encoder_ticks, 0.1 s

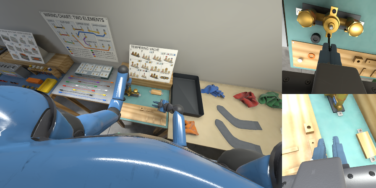R joints -5 -11 108 44 -70 -89, 443 -40 130, 36 69 -63, 93 -17 34, 18. L joints 1 19 90 0 -110 -1, 545 228 157, 0 0 -100, 1 -100 0, 4. Torso joints 758. Base. Head 11 60. Camera 94 12 882, 49 9 -87, 19 -98 0
1995,1918,3272,2550,1251,1030,18,2065,2269,3076,2047,796,2037,4,758,0,0,2048,2171,2733

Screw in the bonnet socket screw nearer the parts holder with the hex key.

1995,1920,3270,2550,1250,1031,18,2064,2270,3069,2046,802,1730,0,758,0,0,2048,2170,2733
